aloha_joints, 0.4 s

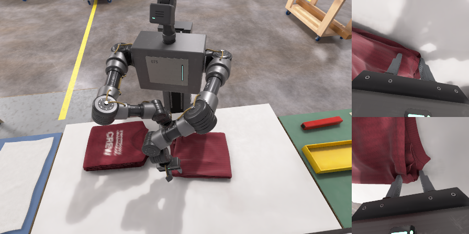R joints 89 -4 -116 121 -49 -20 18, 299 58 27, -6 32 -95, 15 -93 -32, 45. L joints 94 -6 -126 76 -74 13 1, 520 98 25, -5 31 -95, 16 -94 -32, 44. Torso joints 720. Base. Camera 868 188 956, -60 -13 -79, -17 98 -3
[1.649, -0.111, -2.198, 1.334, -1.292, 0.234, 0.012, 0.40, 1.562, -0.074, -2.023, 2.110, -0.861, -0.346, 0.316, 0.41, 0.720, 0.000, 0.000, 0.000]

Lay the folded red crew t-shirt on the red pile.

[1.649, -0.001, -2.146, 1.442, -1.207, 0.163, 0.027, 0.40, 1.592, -0.169, -2.029, 2.061, -0.941, -0.282, 0.398, 0.41, 0.720, 0.000, 0.000, 0.000]
